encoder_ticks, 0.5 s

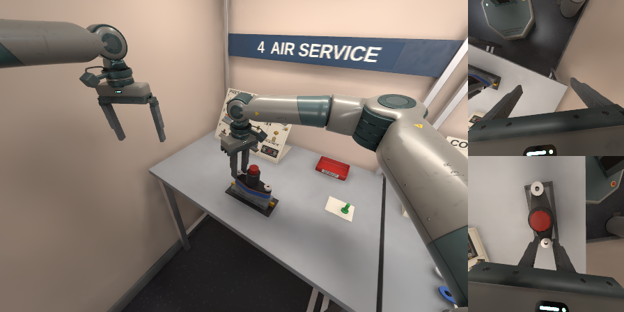R joints 99 11 -98 84 -81 84 -149, 635 22 952, 0 1 -100, -65 76 0, 36. L joints 130 46 -122 93 117 -88 38, 611 344 1112, 0 0 -100, 0 100 0, 128. Torso joints 664. Base. Camera 144 8 1403, 79 5 -60, 7 -100 0
3173,2175,930,3002,1128,3003,350,36,3531,2573,656,3105,3374,1049,2486,128,664,0,0,2048

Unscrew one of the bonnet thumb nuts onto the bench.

3210,2168,876,3005,1168,2959,1134,34,3532,2572,656,3104,3375,1048,2485,128,663,0,0,2048
